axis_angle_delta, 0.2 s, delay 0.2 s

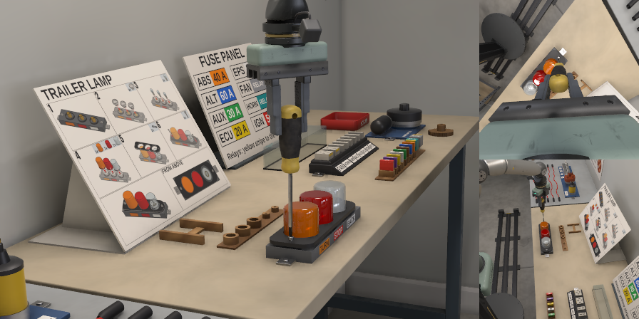R 367 -422 210, 0 0 -100, 76 -65 0, 31. Camera 1404 18 425, -87 -44 -23, -44 90 -4

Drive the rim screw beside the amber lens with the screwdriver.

position: -0.1 0.0 -0.3; rotation: 0.01 -0.01 1.00 26.8; gripper: 2.3
